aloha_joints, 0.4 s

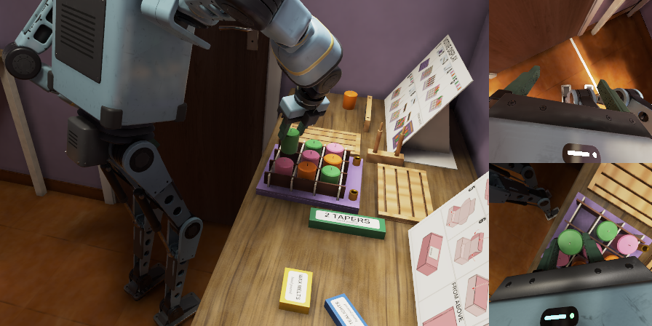R joints 70 123 -97 132 -71 44 -83, 155 -455 931, 11 37 -92, 96 -29 0, 45. L joints -36 8 -10 109 0 -25 3, 138 196 638, 52 -16 -84, -18 -98 7, 110. Torso joints 491. Base. Camera -601 -1012 1447, 60 57 -55, 70 -71 3
[-0.632, 0.140, -0.183, 1.899, -0.008, -0.443, 0.052, 1.00, 1.218, 2.155, -1.687, 2.297, -1.241, 0.772, -1.440, 0.41, 0.491, 0.000, 0.000, 0.000]

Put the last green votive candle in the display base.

[-0.632, 0.140, -0.183, 1.901, -0.008, -0.443, 0.052, 1.00, 1.225, 2.089, -1.775, 2.256, -1.295, 0.699, -1.434, 0.32, 0.491, 0.000, 0.000, 0.000]
